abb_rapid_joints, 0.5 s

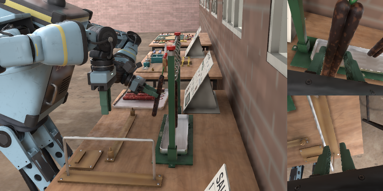R joints 124 78 -98 128 94 -91 49, 372 -356 272, 0 0 -100, 1 -100 0, 20. L joints 93 47 -116 135 -11 -88 108, 454 185 159, 88 0 -47, 0 -100 0, 38. Torso joints 442. Base. Camera 633 -1212 576, -16 94 -29, 99 16 -4
T_ROB_R: MoveAbsJ [123.7,77.8,-97.7,127.7,93.8,-91.1,49.3], vmax, fine, tool0;
T_ROB_R: g_MoveTo 20.1;
T_ROB_L: MoveAbsJ [92.9,46.7,-115.6,134.6,-10.7,-88.1,108.0], vmax, fine, tool0;
T_ROB_L: g_MoveTo 37.8;
Set_torso [441.6];
Set_base [0.0,0.0,0.0];

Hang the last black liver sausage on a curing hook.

T_ROB_R: MoveAbsJ [123.7,77.8,-97.7,127.8,93.8,-91.1,49.4], vmax, fine, tool0;
T_ROB_L: MoveAbsJ [91.9,29.0,-110.9,124.7,-15.1,-98.6,106.8], vmax, fine, tool0;
T_ROB_L: g_MoveTo 28.3;
Set_base [0.0,0.3,0.0];
